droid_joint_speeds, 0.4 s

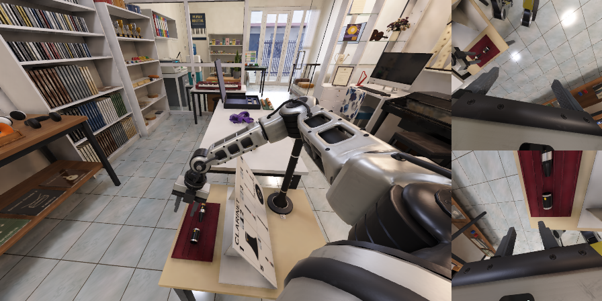R joints 91 43 -119 100 -82 42 89, 450 -131 181, 8 38 -92, -62 -71 -34, 46. L joints 128 46 -90 111 125 -105 70, 335 170 529, 0 0 -100, 0 100 0, 110. Torso joints 380. Base. Camera 110 -53 651, 66 -50 -57, -60 -80 0

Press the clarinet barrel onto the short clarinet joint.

[-0.16, -0.54, -0.26, -0.30, -0.40, 0.27, 0.60, 0.58, -0.04, 0.02, -0.01, 0.06, -0.04, 0.04, 0.02, 0.00, 0.022, 0.000, 0.000, 0.000]
